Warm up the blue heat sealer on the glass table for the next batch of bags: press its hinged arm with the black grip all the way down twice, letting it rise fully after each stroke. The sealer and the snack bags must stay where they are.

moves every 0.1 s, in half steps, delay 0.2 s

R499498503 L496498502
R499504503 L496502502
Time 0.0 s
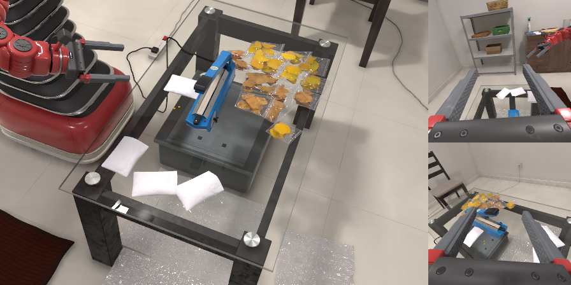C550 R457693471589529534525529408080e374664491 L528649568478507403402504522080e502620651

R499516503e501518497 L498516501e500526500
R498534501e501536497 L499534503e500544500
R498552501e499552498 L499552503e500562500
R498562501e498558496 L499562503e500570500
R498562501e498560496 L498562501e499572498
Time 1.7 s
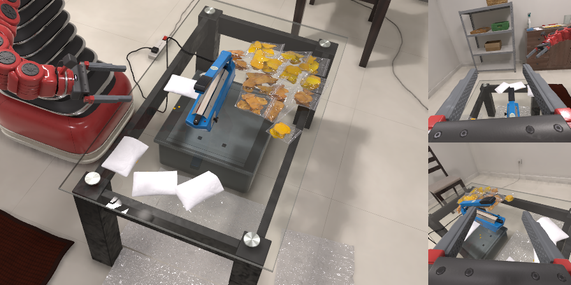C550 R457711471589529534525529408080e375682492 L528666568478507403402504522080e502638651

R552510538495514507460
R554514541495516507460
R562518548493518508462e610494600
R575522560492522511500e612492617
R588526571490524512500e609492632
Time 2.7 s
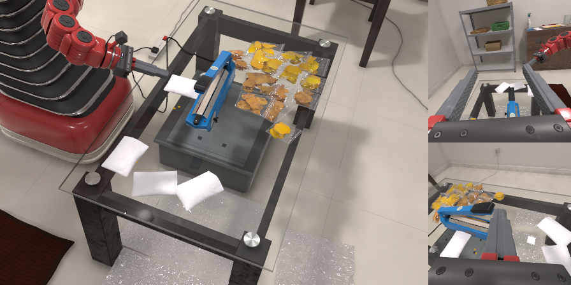C550 R485720492589544506496520402000e416686539 L528666568478507403402504522080e502638652

R595532576482538517500e526534629
R585532566482540517500e522526613
R572528554481538515500e525510593
R553522540482530509500
R534514529487520505500
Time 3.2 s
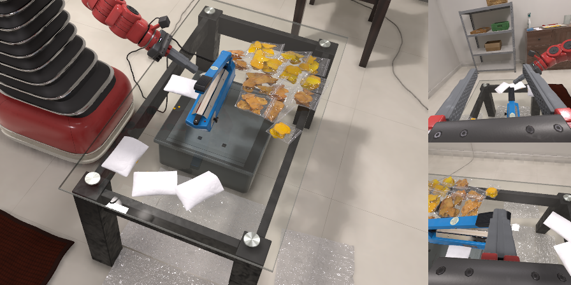C550 R505728507580556480470508405000e422691564 L528666568478507403402504522080e502638652

R516504514492512502500
hold
hold
R498498501
hold
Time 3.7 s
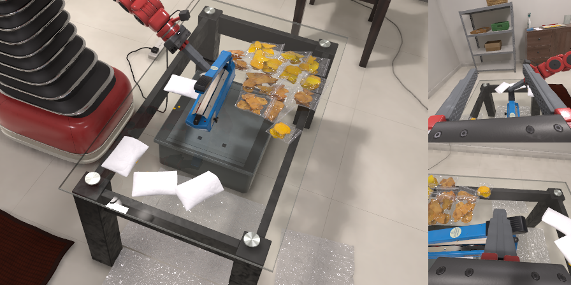C550 R511731511575557466459500409000e424690570 L528666569479507403402504522080e502638652

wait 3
R497496499
hold
hold
R498496501
hold
hold
R494516497
R490534490501500502500
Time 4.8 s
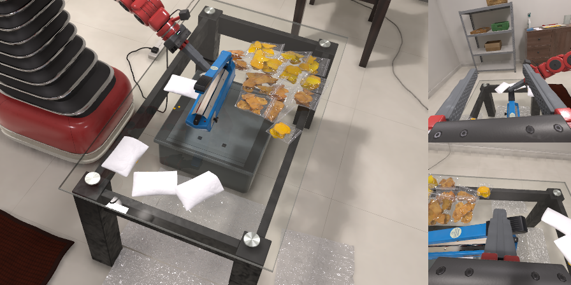C550 R511731511575557466459500409000e424690570 L528666568478507403402504522080e502638652

R488554482503500505500
R489564474
R489572474503500505500
R489578476504500507500
R488580477504500507500
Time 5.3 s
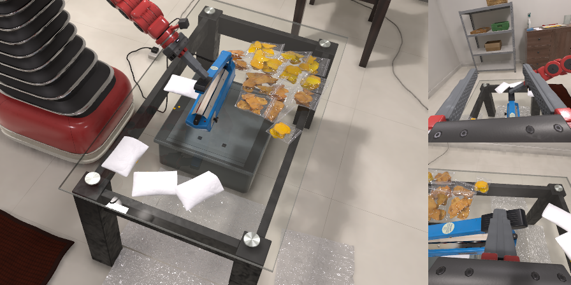C550 R509740508573559467459500409000e423695565 L528666568478507403402504522080e502638652

R491576482504500507500
R490566485503500505500
R494556492503500505500
R494542494
R496530497
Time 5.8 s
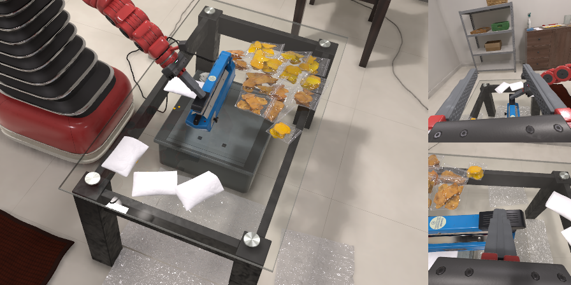C550 R508756505571563468459500409000e422701557 L528666568479507403402504522080e502638652

R497516499
hold
hold
hold
R498500501
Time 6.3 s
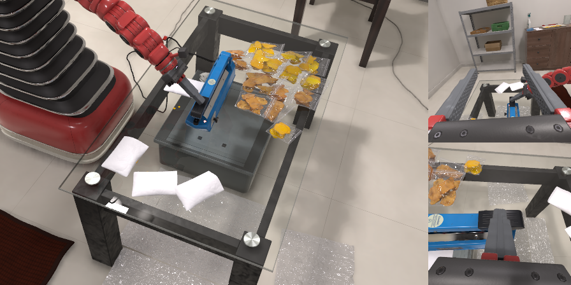C550 R508759504571563467458500409000e421703556 L528666569478507403402504522080e502639652

R497482504
R502452508500500500500
R504422512497500495500
R505404522496500493500
R507400526496500493500
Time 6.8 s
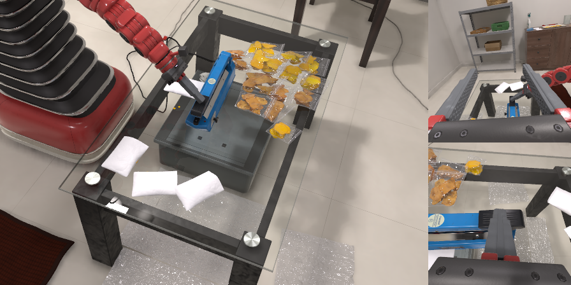C550 R508755505571563468459500409000e422700560 L528667568478507403403504522080e502639652

R507410526496500493500
R507424526
R505444518498500496500
R504462512
R499488503
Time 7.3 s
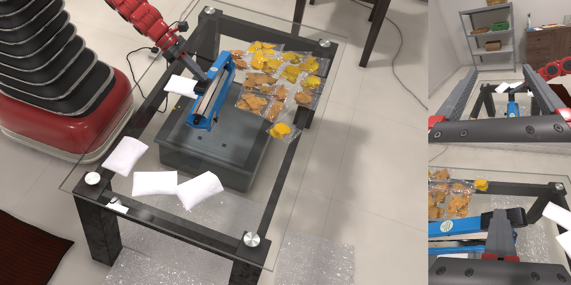C550 R509736510574559467459500409000e424692569 L528666568478507403403504522080e502638652

R497508495
R494534485503502501500
R491552480502502504500
R489568476503500505500
R489576476504500507500
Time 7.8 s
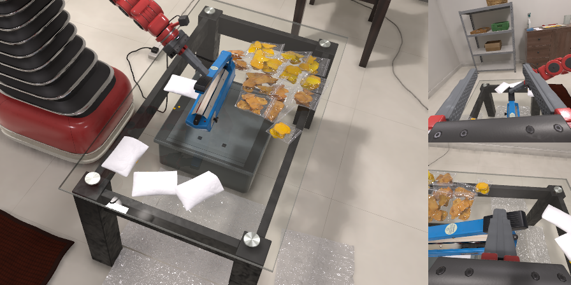C550 R510737509574559466459500409000e424693567 L528666568478507403402504522080e502638652

R489580479504500507500
R489578483504500507500
R491568487503500505500
R493558490503498505500
R494542494
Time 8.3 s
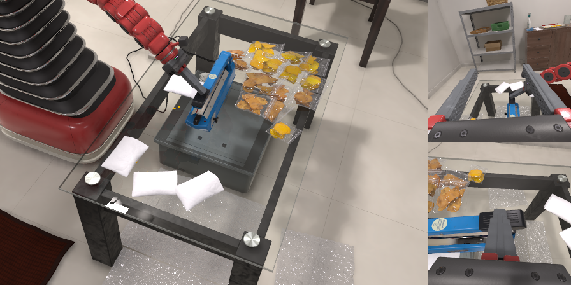C550 R508753505571562467458499409000e422700559 L528666568479507403402504522080e502638652

R496530497
R496518500
hold
R496514502
hold
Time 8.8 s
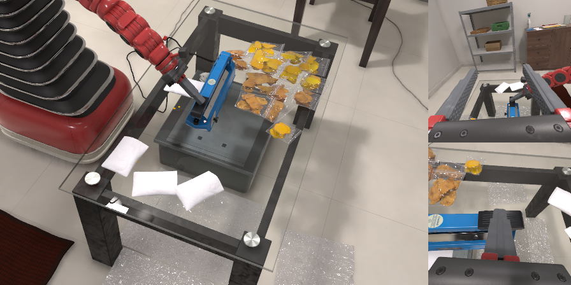C550 R508759504571563467459499409000e422702556 L528666569478507403402504522080e502639652

hold
hold
R496500502
R497484504
R500452509500500500500
R502422512498500496500e505476536
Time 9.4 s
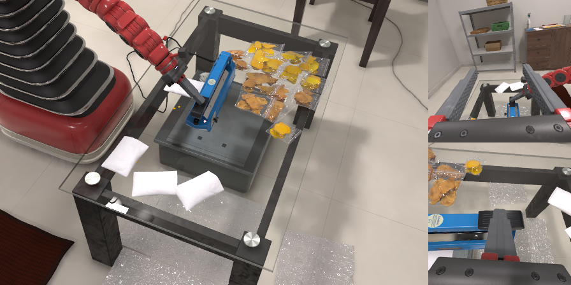C550 R508758504571563468459500409000e422702556 L528666568478507403402504522080e502639652

R504402520498500492500
R508396528498500492500
R509398529496502493500
R506404533496500493540
R494410526497502495540e502466542
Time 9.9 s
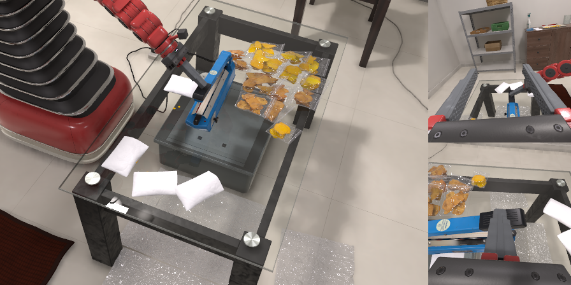C550 R509740509573560467459500409000e423695566 L528666568478507403403504522080e502638652

R478416523498500496540e493474538 Le503500496
R456426524500500500540e483476541
R442436527500502500540e473484544
R436452530500502500535e465496541
R440462528e464502535
